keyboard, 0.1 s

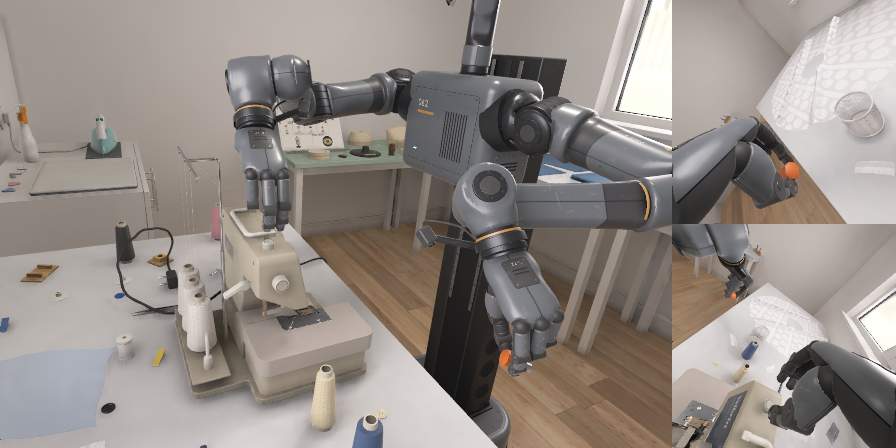R -85 255 634, 1 100 0, 29 0 -96, 32, tips 17 22 123, 26 71 124, 6 71 125, -13 40 67. L 256 362 451, 20 98 0, -20 4 98, 9, tips 15 -25 124, 24 -57 124, 6 -46 63, -14 -43 56. Base. Camera 1312, 2 38 92, 100 -6 0

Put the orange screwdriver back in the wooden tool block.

R> x1 L> x9
